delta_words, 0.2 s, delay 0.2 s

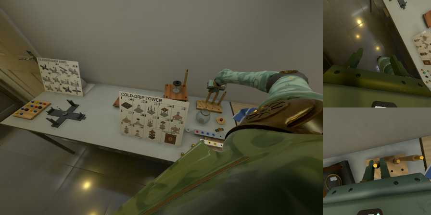R 380 535 638, 9 88 46, 98 0 -19, 16. L -497 191 -68, -22 93 30, 81 0 58, 78. Base. Head -36 49. Camera 692, 0 75 66, 100 0 0

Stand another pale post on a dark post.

R left 43 up 77 near 16 ccw 3 close 16 L right 0 B500500500
